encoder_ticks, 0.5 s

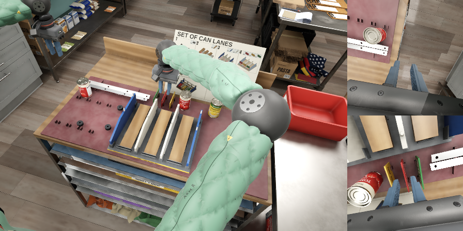R joints 120 12 -121 83 -56 72 44, 842 69 81, 0 0 -100, -23 97 0, 26. L joints 139 70 -125 103 -73 98 42, 686 532 196, 0 0 -100, -23 97 0, 26. Torso joints 527. Camera 190 -282 756, 60 27 -75, 48 -87 7
3411,2185,668,2988,1405,2871,2548,26,3632,2840,629,3217,1223,3163,2531,26,527

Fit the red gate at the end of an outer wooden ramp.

3394,2182,656,2996,1391,2846,2562,26,3631,2840,629,3217,1223,3162,2531,26,527
